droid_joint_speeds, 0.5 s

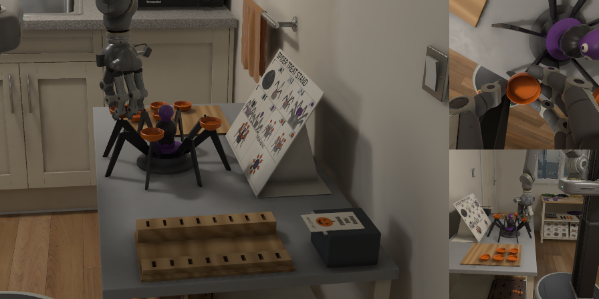R joints -27 38 -16 137 50 10 20, 403 57 146, 2 -5 -100, 49 -87 5, 50, tips 0 -38 175, 30 15 177, 0 35 178, -30 19 178. Torso joints 919. Base. Camera 263 -1825 781, 20 91 -37, 98 -21 3

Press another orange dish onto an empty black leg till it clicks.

[0.05, 0.05, 0.06, -0.03, 0.03, -0.04, -0.01, 0.77, 0.000, 0.000, 0.000, 0.000, 0.000, 0.000, 0.000, 0.000, 0.000, 0.000, 0.000, 0.000, 0.000, 0.000, 0.000, 0.000]
